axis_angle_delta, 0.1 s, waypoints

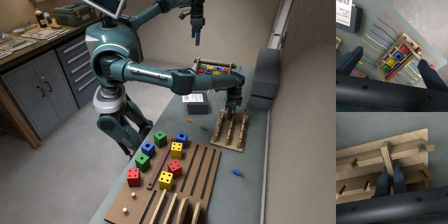R 594 -251 893, 1 0 -100, 45 89 0, 8. L 467 110 1163, 0 0 -100, 0 100 0, 110. Base. Camera 232 -1022 1599, 4 76 -65, 100 -8 -3

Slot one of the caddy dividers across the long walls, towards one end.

right position: 0.0 0.0 -0.7; rotation: -0.70 0.72 0.03 0.2; gripper: 0.0
left position: 0.0 0.0 0.0
